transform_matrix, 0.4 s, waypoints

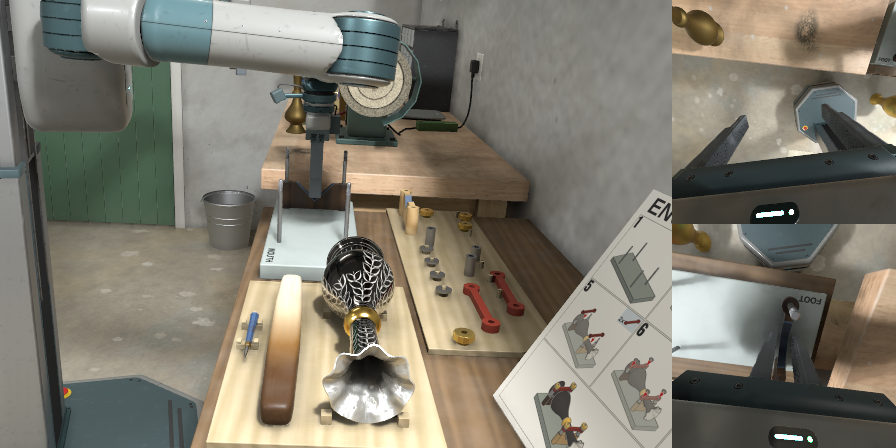R 495 -65 869, 0 0 -100, 25 97 0, 24. L 380 332 1078, 0 0 -100, 0 -100 0, 128. Base. Camera 180 -1302 1237, 27 91 -33, 96 -26 5
right matrix: -0.968 0.250 0.002 0.495 0.250 0.968 -0.001 -0.065 -0.002 -0.001 -1.000 0.869; gripper: 0.024
left matrix: 1.000 0.000 -0.002 0.380 0.000 -1.000 0.000 0.332 -0.002 0.000 -1.000 1.078; gripper: 0.128
base: 0.000 0.000 0.000

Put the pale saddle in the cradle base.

right matrix: -0.946 0.326 0.004 0.505 0.326 0.946 -0.001 -0.069 -0.004 0.000 -1.000 0.989
left matrix: 1.000 0.000 -0.002 0.380 0.000 -1.000 -0.001 0.332 -0.002 0.001 -1.000 1.078
